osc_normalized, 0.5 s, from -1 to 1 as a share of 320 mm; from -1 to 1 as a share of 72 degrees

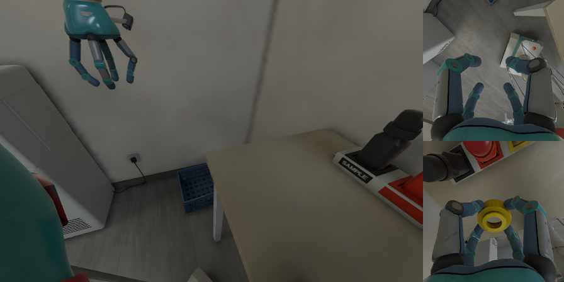R 503 -143 249, 2 0 -100, -96 27 -2, 46, tips 0 -28 123, 29 0 123, 0 31 123, -30 0 123. L 281 439 249, -3 0 -100, 86 -51 -3, 54, tips 0 34 123, 34 0 123, 0 -33 123, -34 0 123. Base. Head 37 38. Camera 147 52 336, 62 48 -62, 61 -80 0

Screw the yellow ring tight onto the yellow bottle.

[-0.004, -0.004, 0.002, 0.000, 0.000, 0.000, 0.51, 0.000, 0.000, 0.000, 0.000, 0.000, 0.000, 0.000, 0.000, 0.000, 0.000, 0.000, 0.000, 0.003, -0.003, 0.001, 0.000, 0.000, 0.000, 0.15, 0.000, 0.000, 0.000, 0.000, 0.000, 0.000, 0.000, 0.000, 0.000, 0.000, 0.000, 0.000, 0.000, 0.002, -0.007, -0.521, 0.000]
